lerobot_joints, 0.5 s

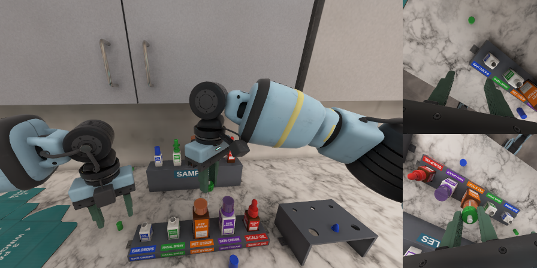R joints 134 13 -84 84 108 -102 -154, 478 -18 237, 0 0 -100, -75 66 0, 25. L joints 138 48 -99 113 -72 92 -86, 446 216 163, 1 0 -100, 49 -87 0, 52. Torso joints 424. Base. Camera 199 1 473, 94 0 -34, 0 -100 0
{"right_j1.pos": 134.3, "right_j2.pos": 12.9, "right_j3.pos": -83.6, "right_j4.pos": 84.2, "right_j5.pos": 108.3, "right_j6.pos": -102.4, "right_j7.pos": -154.2, "right_grip.pos": 23, "left_j1.pos": 138.5, "left_j2.pos": 48.0, "left_j3.pos": -98.8, "left_j4.pos": 113.1, "left_j5.pos": -72.4, "left_j6.pos": 91.9, "left_j7.pos": -86.5, "left_grip.pos": 47, "t1.pos": 423.7, "forward.pos": 0.0, "left.pos": 0.0, "turn_left.pos": 0.0}

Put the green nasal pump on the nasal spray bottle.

{"right_j1.pos": 134.4, "right_j2.pos": 13.1, "right_j3.pos": -83.5, "right_j4.pos": 84.4, "right_j5.pos": 108.4, "right_j6.pos": -102.4, "right_j7.pos": -154.1, "right_grip.pos": 20, "left_j1.pos": 138.6, "left_j2.pos": 47.9, "left_j3.pos": -98.8, "left_j4.pos": 113.2, "left_j5.pos": -72.3, "left_j6.pos": 91.9, "left_j7.pos": -86.2, "left_grip.pos": 47, "t1.pos": 423.7, "forward.pos": 10.8, "left.pos": 61.3, "turn_left.pos": -4.1}
